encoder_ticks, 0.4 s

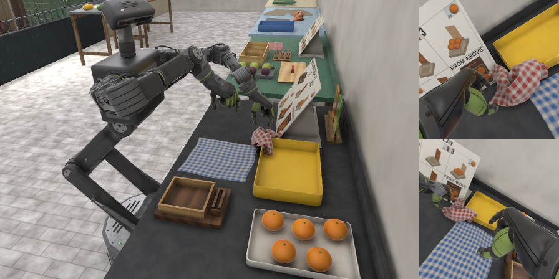R joints 115 46 -92 121 -102 78 -97, 450 -106 227, 1 18 -98, 100 -1 1, 45, tips 15 6 124, 15 88 126, 7 43 74, -10 40 66, -21 39 60. L joints 89 38 -93 100 57 -64 75, 564 108 70, 0 -17 -98, -100 -3 1, 26, tips 15 -18 124, 16 -75 125, 6 -43 75, -10 -40 66, -22 -39 60. Torso joints 328. Base. Camera 688 -1124 711, -25 83 -51, 96 27 -2
3358,2569,1003,3427,893,2930,940,45,15,6,124,15,88,126,7,43,74,-10,40,66,-21,39,60,3058,2486,993,3185,2696,1318,2900,26,15,-18,124,16,-75,125,6,-43,75,-10,-40,66,-22,-39,60,328,0,0,2048

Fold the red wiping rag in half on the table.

3356,2569,1002,3428,891,2929,941,45,15,6,124,15,88,126,7,44,74,-10,40,66,-21,39,59,3036,2472,967,3168,2663,1349,2923,19,15,-22,124,16,-73,125,6,-43,74,-10,-40,65,-21,-39,60,329,0,0,2048
